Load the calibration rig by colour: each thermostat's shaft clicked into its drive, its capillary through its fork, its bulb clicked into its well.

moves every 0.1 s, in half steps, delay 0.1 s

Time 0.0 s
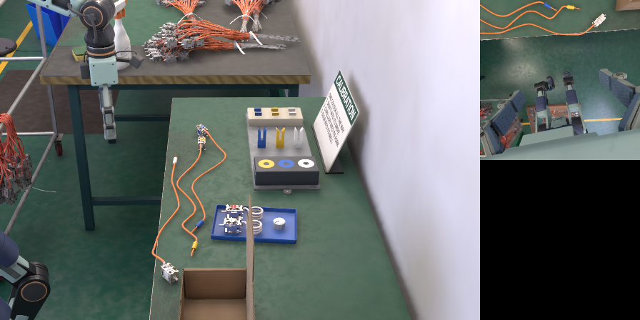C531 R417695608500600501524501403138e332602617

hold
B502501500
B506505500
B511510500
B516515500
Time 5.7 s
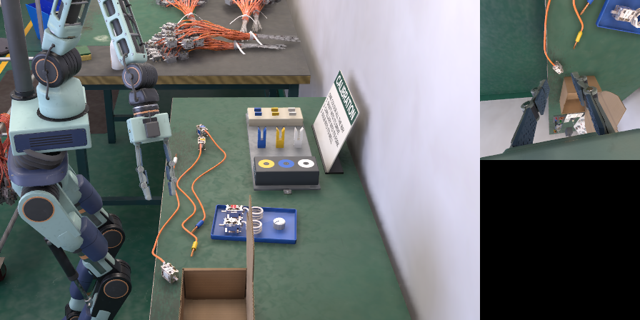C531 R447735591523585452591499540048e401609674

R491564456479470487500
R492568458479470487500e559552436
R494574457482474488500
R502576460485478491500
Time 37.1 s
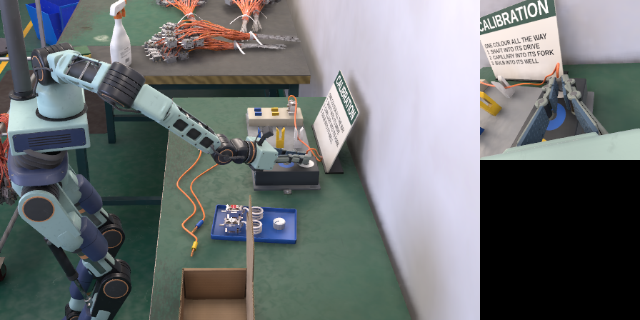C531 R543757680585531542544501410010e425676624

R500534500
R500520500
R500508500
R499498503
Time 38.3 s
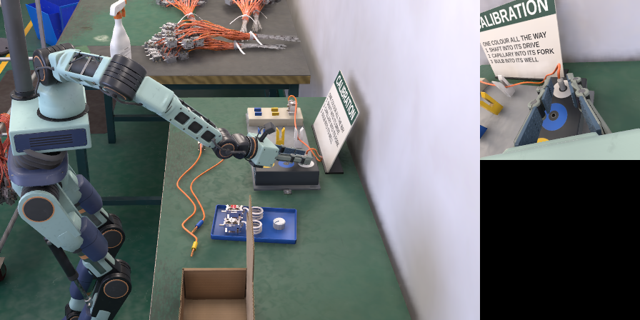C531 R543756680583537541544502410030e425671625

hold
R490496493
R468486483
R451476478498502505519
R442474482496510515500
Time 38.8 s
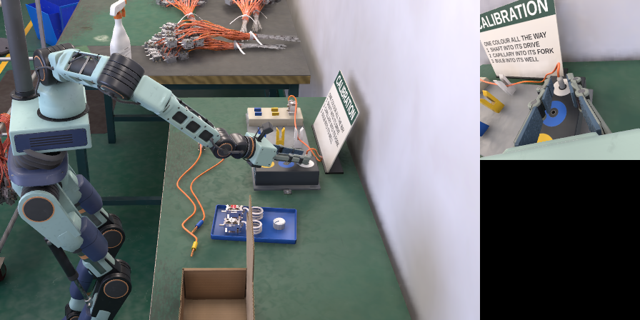C531 R539754677583537541543502410030e420666623

R451478493493516523500
R467488504491520528500
R477494508492522530500
R480492509492522530500
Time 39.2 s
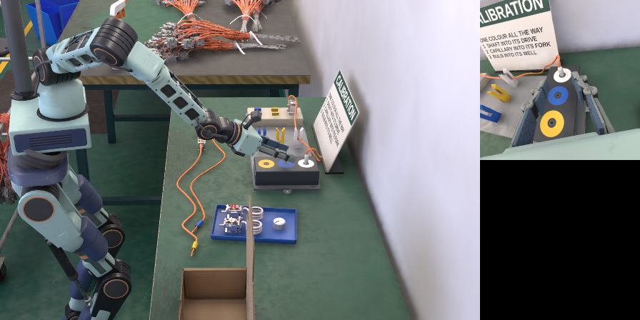C531 R529750676580553528532503405049e422643638

R478492510492522530500
R477492512492522532500
R477492512492524532500
R477492512495524533500
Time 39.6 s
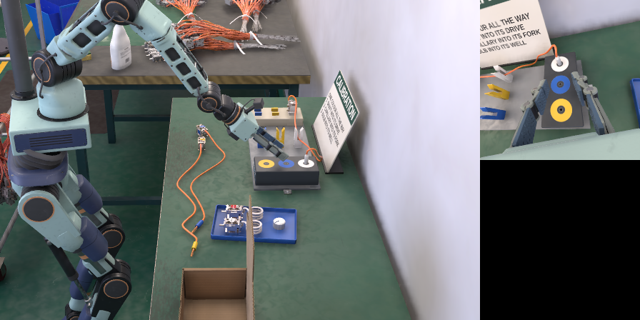C531 R524749678569571513515503401049e424627662

R476492515497524532500
R473494514499524531500
R472494515501524530500
R472494515501524530500
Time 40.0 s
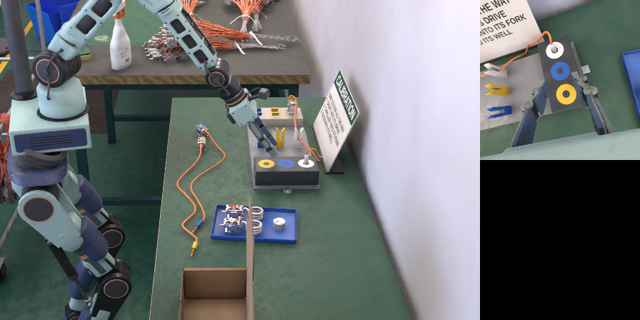C531 R519748681552586501497503400049e424622683

R470494516501524530500
R468494517502524530500
R468496517504524529500
R466498517507524530500
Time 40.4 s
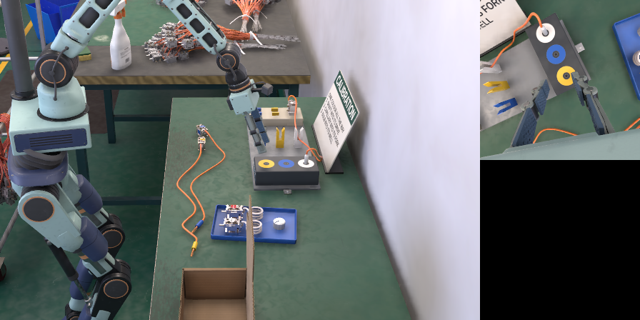C531 R513747684534594496481503402049e424621692

R464500518509524529500
R464500518508526527500
R464498518510526526500
R463498521511526526500
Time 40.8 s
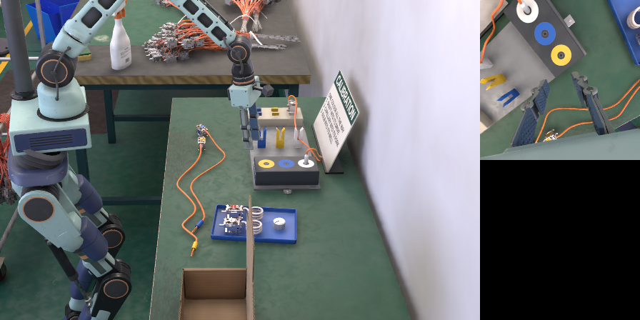C531 R504746689510599498460502408049e427624696

R462500519513526525500
R463500521515526524500
R461500522515528524500
R461502522516528521500
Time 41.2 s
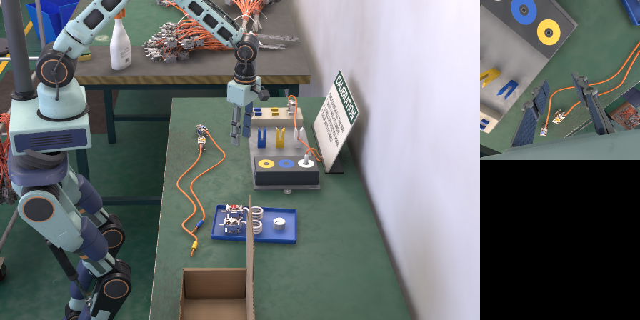C531 R497746692494600506445502417049e429626695

R461504522517528519500
R461504522517528519500
R461504522517528519500
R461504522518528516500
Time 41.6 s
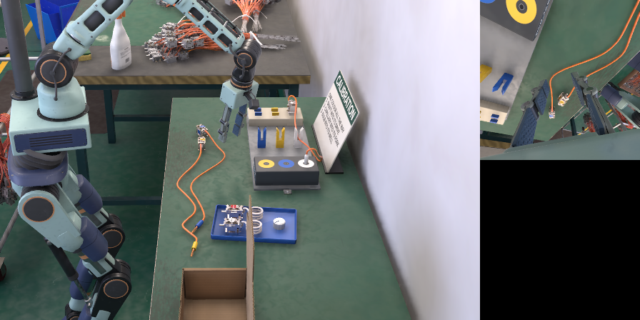C531 R488746698481596523426501433049e431627691

R461504522519530513500
R461504522519530513500
R464506523521530513500
R466508522520532511500
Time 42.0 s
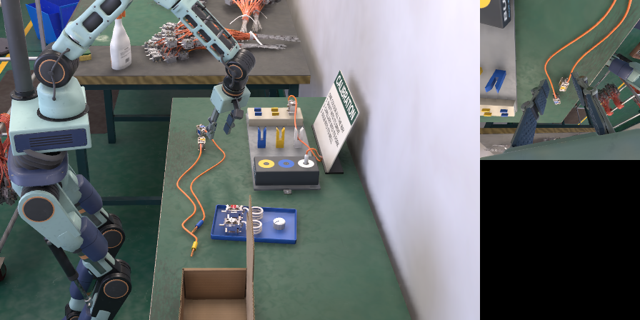C531 R479747703478589540413501451049e430626686

R467510519519532509500
R465510520519532507500
R469512518520532506500
R471512518520532504500
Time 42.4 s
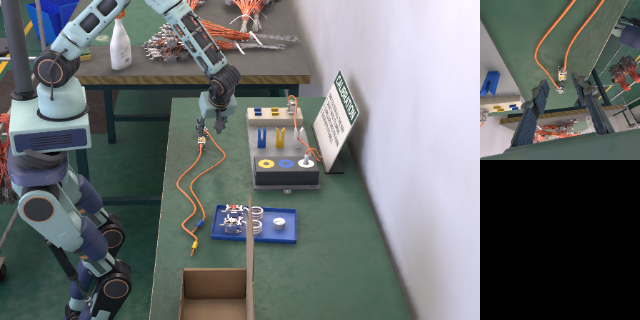C531 R472749707485581557404501474049e428625680

R473520519519530503500
R476532524517528503500
R483542525512522503500
R490546522507512501500
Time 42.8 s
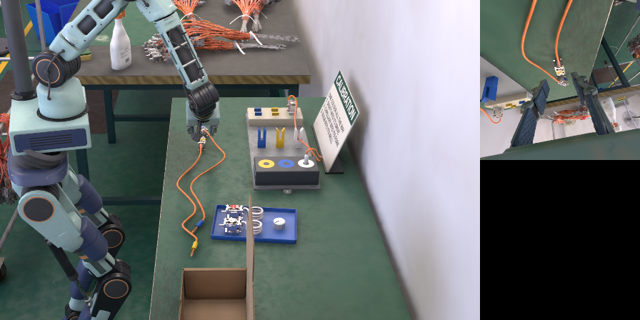C531 R467755711497572569400500496049e429628673

R496534515
R499516507
hold
hold
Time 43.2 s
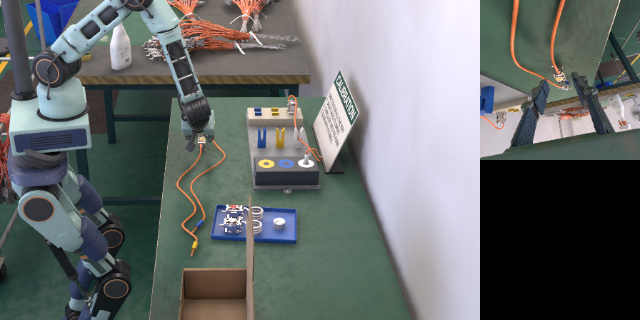C531 R466761714499571570400500499049e431631672

hold
hold
R505516511501496502500
R507532521501494502500
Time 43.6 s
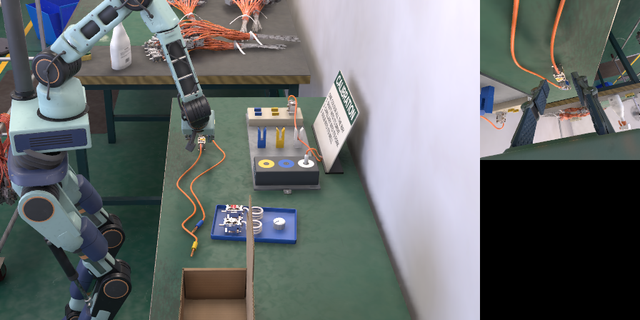C531 R466762715498571570400500498049e433632673

R504538529
R501534530499498498500
R498526529
R499520522
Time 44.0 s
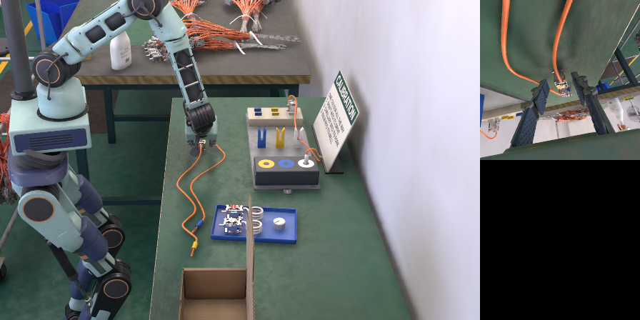C531 R466769721496571570400500495049e437637674

R498510510
R499504503
hold
R502500499500500500460
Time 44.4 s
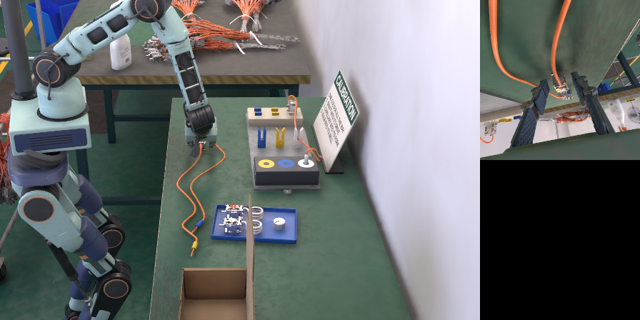C531 R466771723496571570400500495049e438638674

R502500499500500500460
R500500500500500500460
R500500500500500500464
hold
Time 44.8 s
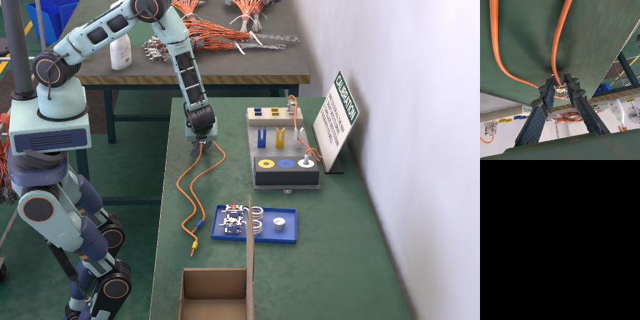C531 R466771723496571570400500495023e438638674

hold
hold
hold
hold
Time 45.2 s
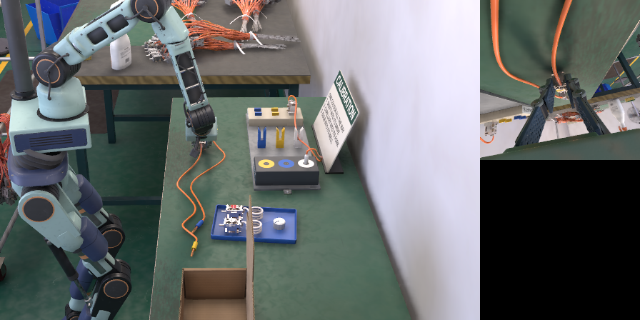C531 R466771723496571570400500495022e438638674

hold
R499476512496500500500
R501452526488498499500
R501436550480492496500
R501436570476488495500
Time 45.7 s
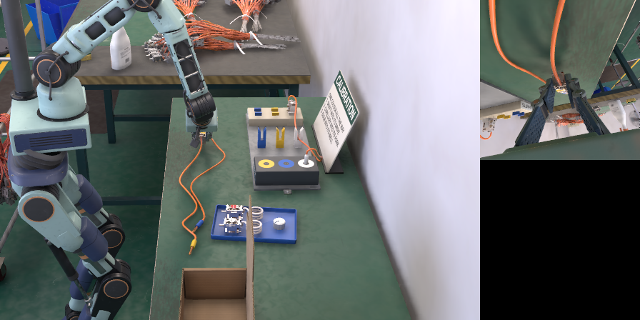C531 R466762728496577564400501493022e432629682

R502442587471486493500
R503450595470482492500
R505462599470480492500
R504470601470480492500
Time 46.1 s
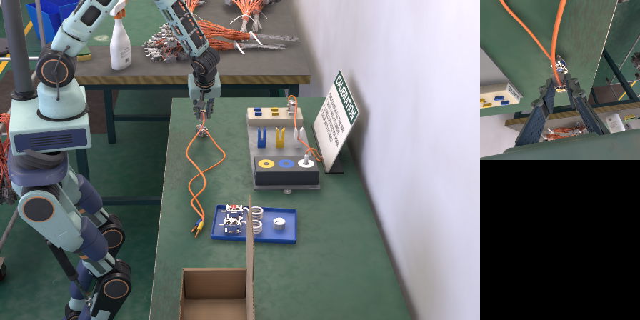C531 R467751748494589545402503479022e420619703

R503476604472480491500
R504478601471480489500
R507480593471478489500
R510478585473478488500
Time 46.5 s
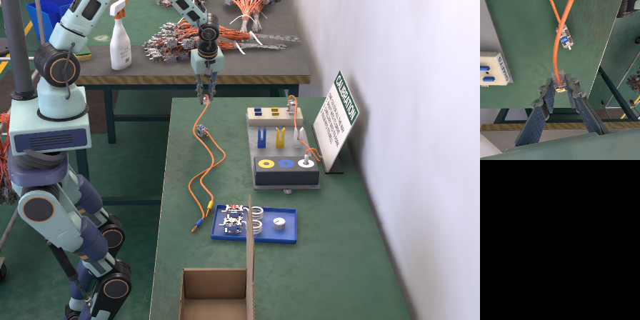C531 R468747769495597524407504463022e413620723

R515478577473476488500
R520480563475476487500
R525480550476474486500
R526480539480474485500
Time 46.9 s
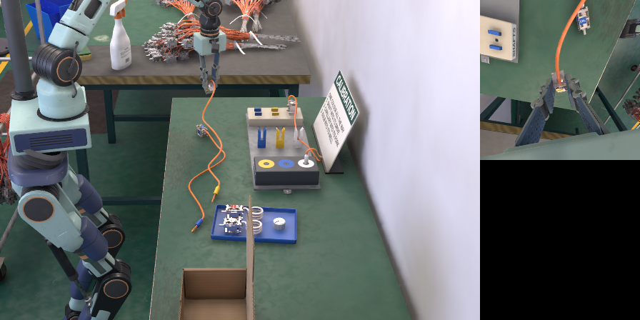C531 R472742784501600504416503446022e409626738

R531482525482472484500
R535482515482470484500
R541482504484470483500
R542482496484470483500
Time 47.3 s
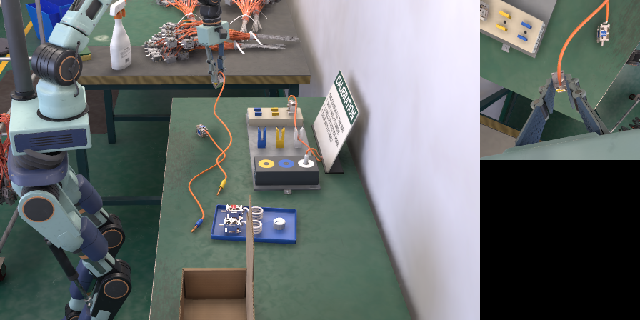C531 R480738787513599492430504428022e408630745

R544484491486470482500
R545484488486470482500
R547486488487468482500
R549490487487468482500
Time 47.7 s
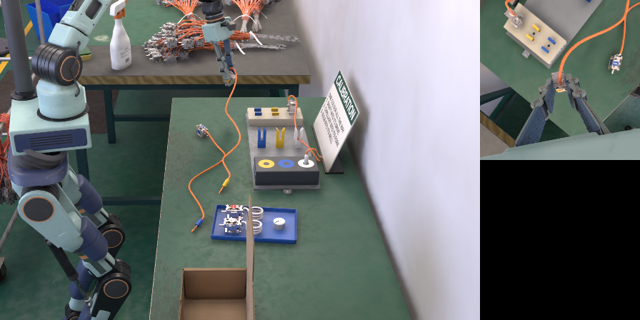C531 R489735785529595487449503414022e407631746

R552494483488470479500
R552496483488472479500
R555498482490470478500
R557504481492470477500
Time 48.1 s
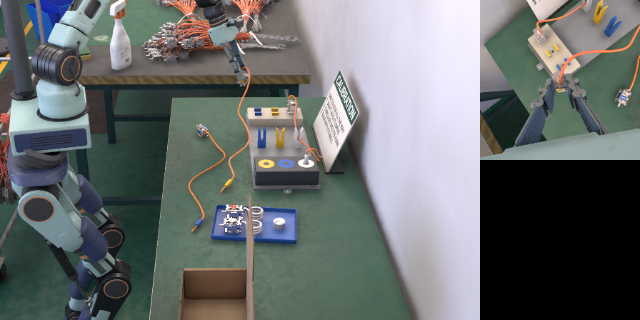C531 R499734782543589487468502405022e406631747

R562510477494470476500
R563514478496472476500
R563522478495472474500
R561532479495474474500
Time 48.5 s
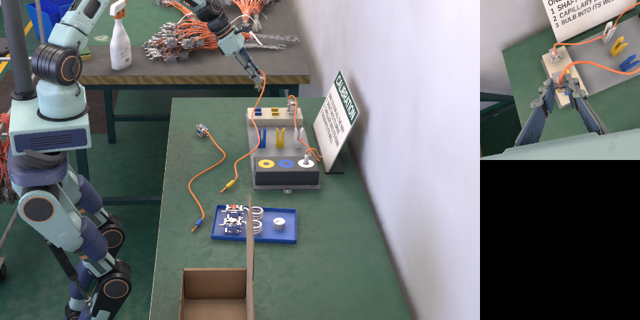C531 R513736777561579494489501401022e406631747

R552552488497478475500
R542568492499484478500
R525564497501490487500
R511550500501496493500
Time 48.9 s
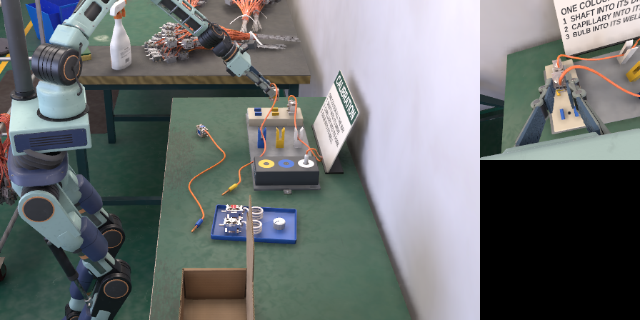C531 R524750775573568504505500400022e405647761

R502528499
hold
hold
hold
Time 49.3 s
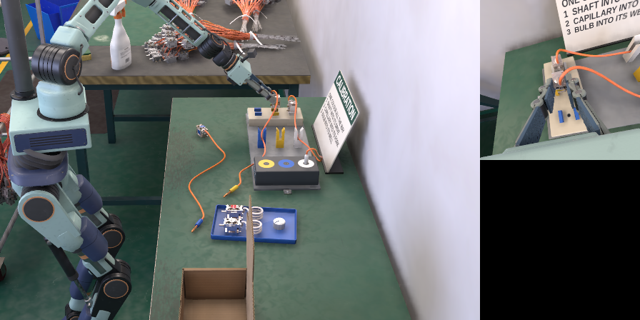C531 R524753775574567504505500400022e404651764

R500510500
R500520500
R500522500
R500516500
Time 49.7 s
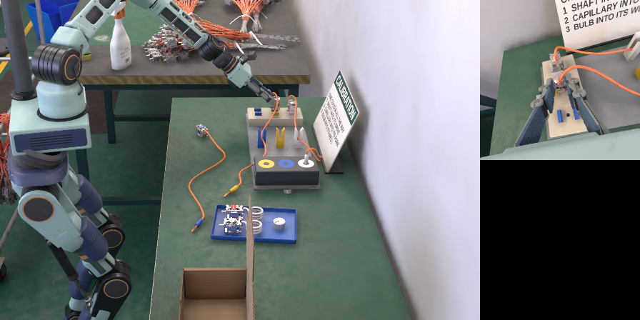C531 R524756775574567504505500400022e404654765

R500512500
hold
hold
hold
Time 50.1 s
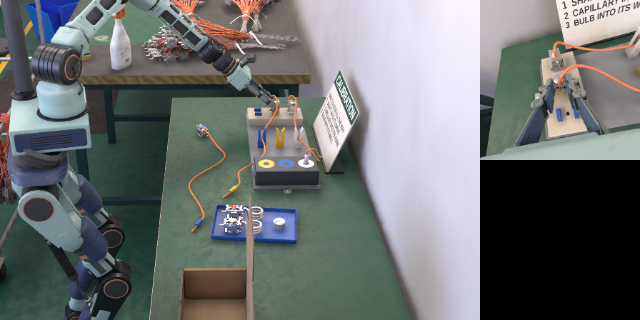C531 R524758775574567504505500400022e405655765

R502512499
R502528499
R502538499
R502550499
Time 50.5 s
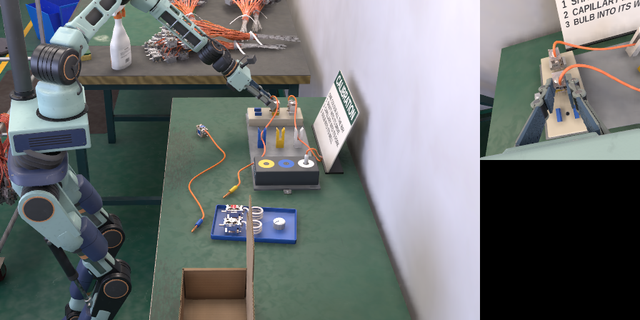C531 R524758775574567504505501400022e405656765

R502552499
hold
hold
R502536499
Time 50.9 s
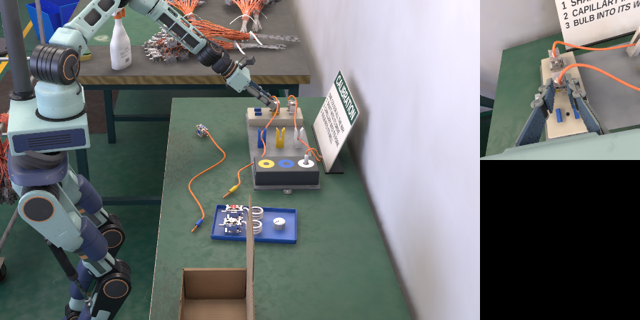C531 R524759775576565504505501400022e404659767

R502520499
R502508499
R502498499
R500496500
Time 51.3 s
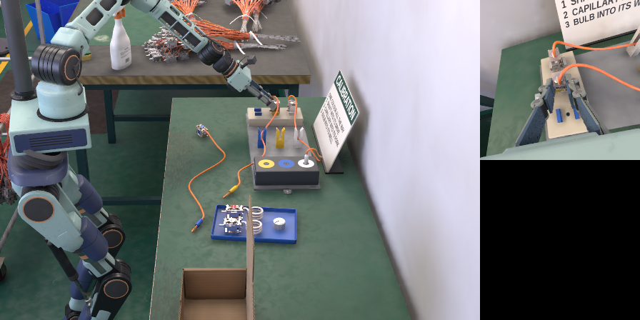C531 R524759775574567504505501400022e405656766

hold
hold
R500496500496500500520
hold
hold
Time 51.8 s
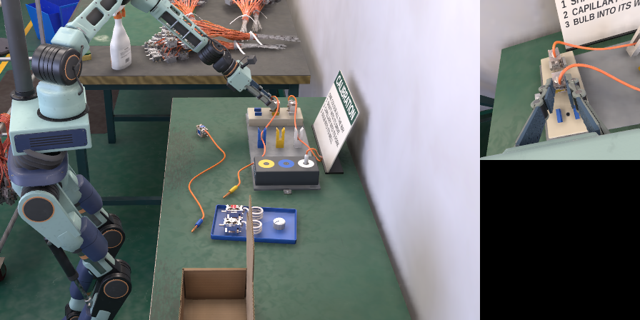C531 R524758775574567504505500400027e405656766

hold
hold
hold
R488492499
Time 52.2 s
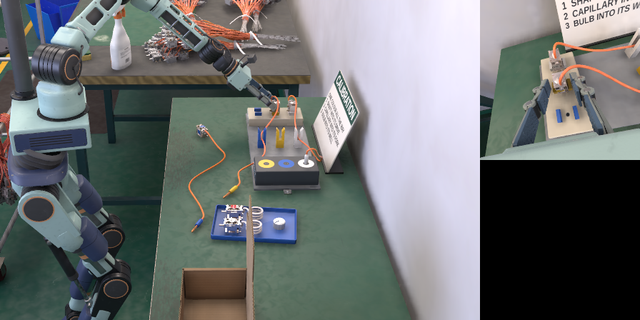C531 R524758775574567503505499400042e405656766

R471474498
R453452493499498503482
R442436482498496510500
R453438468497496519500
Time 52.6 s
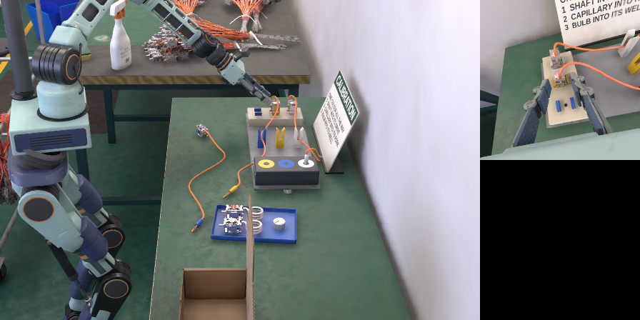C531 R515749773572569504506499400031e398644762

R478450455494494527500
R497458449492490532500e582406345
R503456444492486532500e576432347
R503456437491482533500e562454360
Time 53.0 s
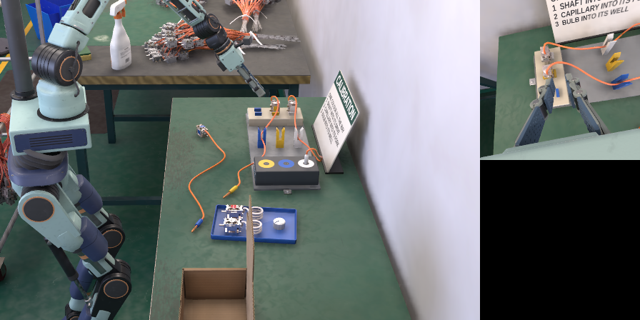C531 R512739763557582504514496401024e411624734

R502466431490478531500e551474379
R503474429491474528500e542486393
R504482426491470524500
R504488426489468520500
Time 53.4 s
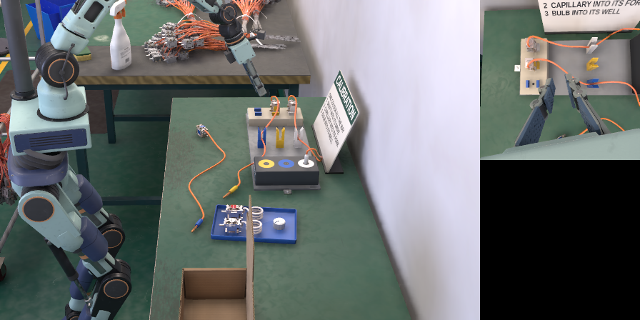C531 R513733748538592506533492406024e420620711

R504498430489466516500
R504504435492464512500
R503508439494462507500
R503508444494462505500
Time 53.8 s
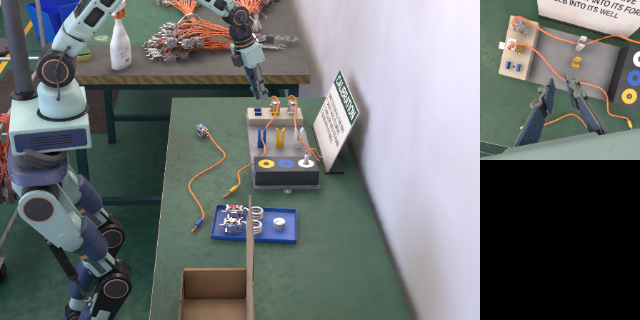C531 R513733735529595508555491417024e423621701

R501512449495462502500
R502516451496462502500
R503518453496462500500
R504518459497462499500
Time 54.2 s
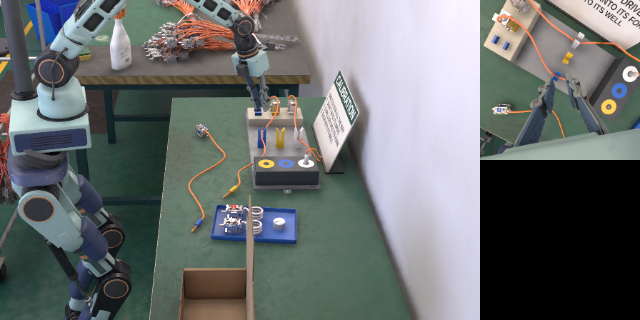C531 R514736723524596513578489439024e426623687

R502520464499460498500
R502522464500462500500
R500524467501462497500
R502526471503462497500
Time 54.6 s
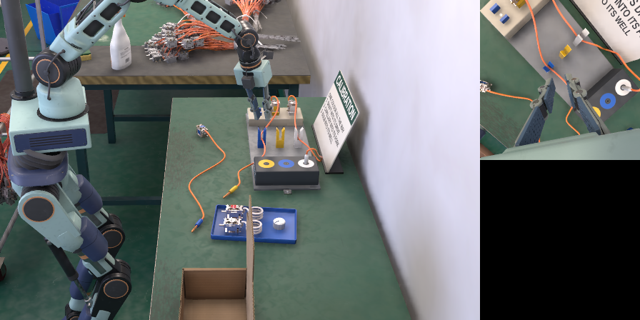C531 R514741715521596519592487464024e429627677

R500526471501462497500
R503526472501462497500
R501528473501462497500
R502530475504466498500
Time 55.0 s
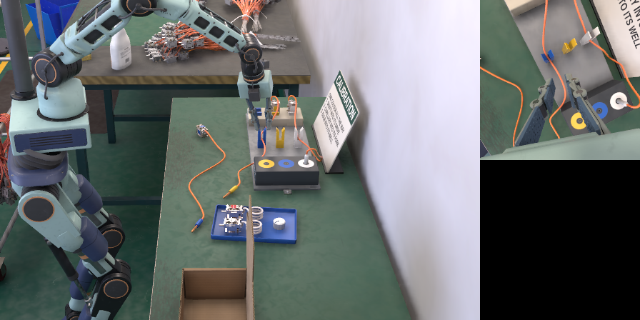C531 R515746709516595526599486491024e432634666

R503536488502476499500
R504538500500488500500
R502526505500494500500
hold
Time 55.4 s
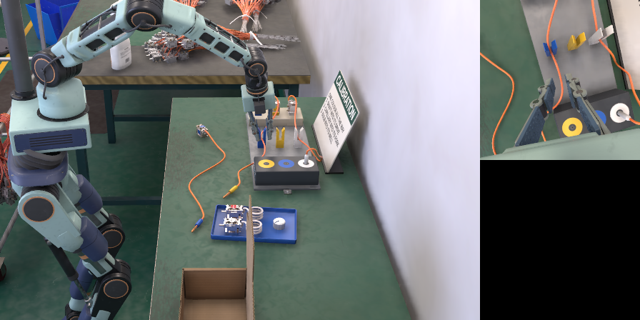C531 R515753708513595529599486503024e436640662

hold
hold
R500512511497500499496
R503526521
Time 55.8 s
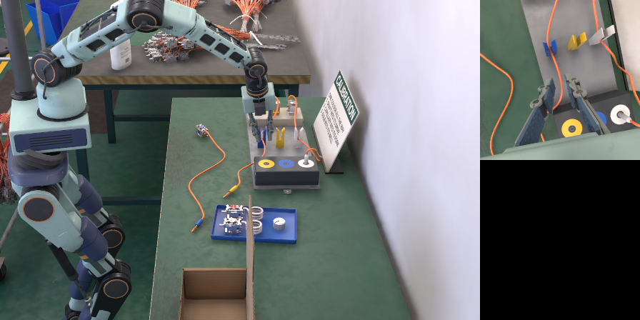C531 R515754709513595528599485504024e436640663

R504536523496498502500
R507536515
R505532511
R503526507
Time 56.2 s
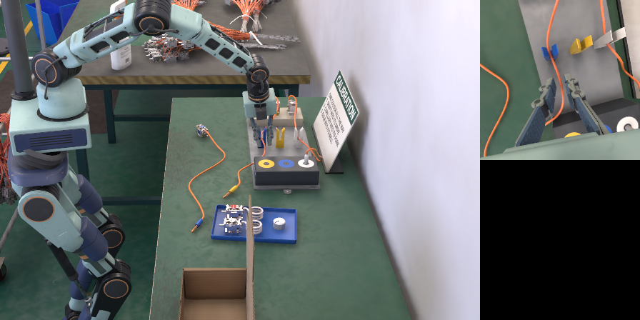C531 R516762712512596527599486505020e440645666

R500514504
hold
hold
R502498499499500498480
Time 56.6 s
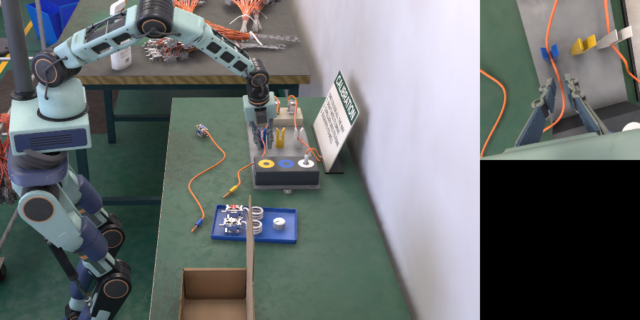C531 R516763713512596527599486505020e441646667

hold
R500500500
hold
hold
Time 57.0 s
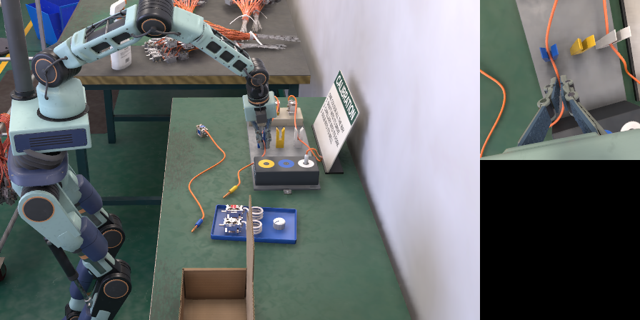C531 R516763713513596527599485505004e441645667

hold
hold
hold
R499476498500504500500
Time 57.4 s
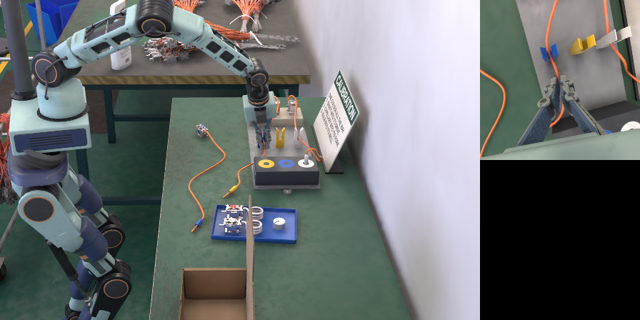C531 R516763713513596527599485505004e441645667

R500450496500508500500
R502424495498510501500
R504416494496514502500
R512432492495522502500
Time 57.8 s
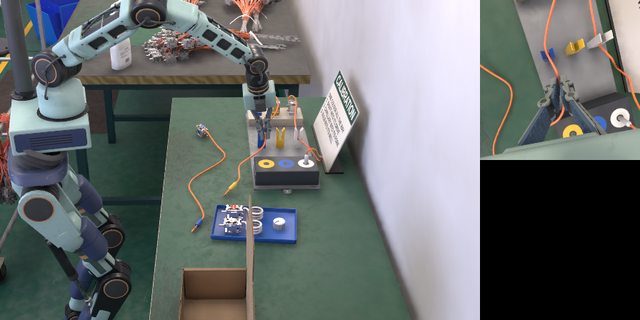C531 R517749712515596524599485497004e435637669

R517460490493530503500
R520488491493534503500
R523502492492534501500
R522508490490534502500
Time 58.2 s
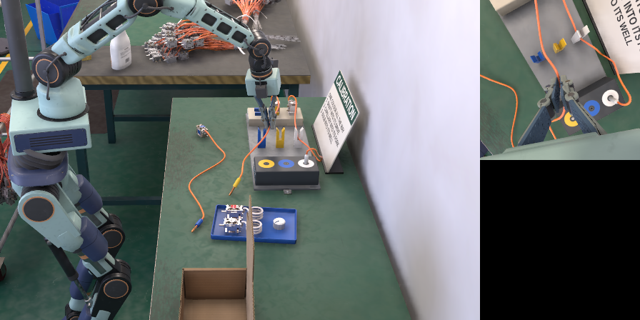C531 R521745710517597515596487475004e435634676

R522510490490534502500
R520508491492534501500
R520506491492532501500
R516506493492524501500
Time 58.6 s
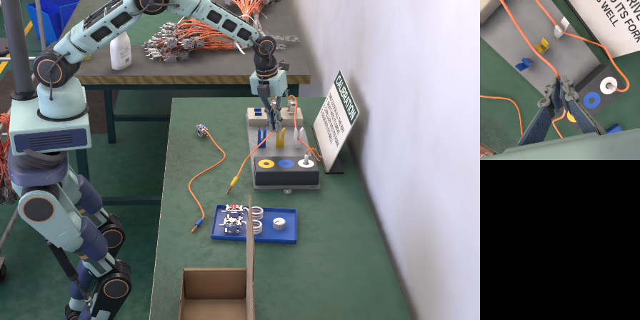C531 R525746708518598506588487455004e437635682

R510506493494516501500
hold
R501498497499504498500
hold
